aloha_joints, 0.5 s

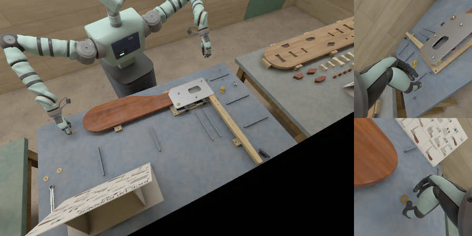R joints 70 135 -101 124 72 -17 47, 318 -545 21, 0 -1 -100, 97 -26 0, 17, tips 14 19 91, 14 60 91, 5 37 62. L joints 82 110 -67 124 106 -59 45, 467 353 151, 1 0 -100, -98 20 -1, 12, tips 13 -27 104, 18 -52 105, 3 -51 105. Torso joints 191. Base. Camera 1047 -338 845, -41 31 -85, 64 77 -3
[1.435, 1.925, -1.161, 2.160, 1.848, -1.029, 0.790, 0.15, 0.013, -0.027, 0.104, 0.018, -0.052, 0.105, 0.003, -0.051, 0.105, 1.215, 2.349, -1.764, 2.165, 1.265, -0.302, 0.817, 0.21, 0.014, 0.019, 0.091, 0.014, 0.060, 0.091, 0.005, 0.037, 0.062, 0.191, 0.000, 0.000, 0.000]

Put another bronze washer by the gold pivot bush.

[1.435, 1.924, -1.161, 2.161, 1.848, -1.031, 0.791, 0.16, 0.013, -0.026, 0.104, 0.018, -0.052, 0.105, 0.003, -0.052, 0.105, 1.338, 2.295, -1.927, 2.141, 1.021, -0.301, 1.007, 0.21, 0.014, 0.019, 0.091, 0.014, 0.060, 0.091, 0.005, 0.037, 0.062, 0.191, 0.000, 0.000, 0.000]
